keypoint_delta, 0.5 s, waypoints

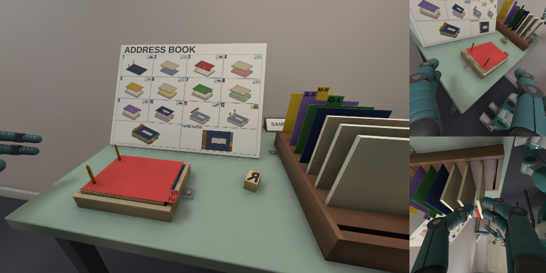R 269 64 138, -54 80 25, -26 12 -96, 13, tips 0 -15 145, 12 14 146, -12 14 147. L -284 125 198, 79 43 44, 57 -26 -77, 126, tips 0 75 145, 12 -74 147, -12 -74 147. Base. Head 6 27. Camera 232, 0 45 89, 100 0 0

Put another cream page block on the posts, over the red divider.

R489513500500501497502500506t500500500i500500500m500500500 L500500500 B500500500
